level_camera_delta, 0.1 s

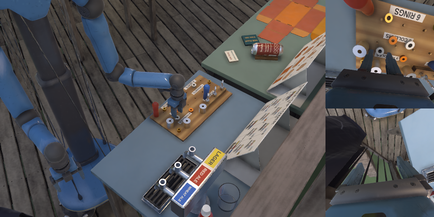R -425 1192 637, 0 100 0, 84 0 54, 94. L 29 1273 1066, 0 100 0, 66 0 75, 37. Base. Camera 1341, -3 76 65, 100 4 0

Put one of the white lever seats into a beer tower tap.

R500500500 L501507500500500500500 B500500500
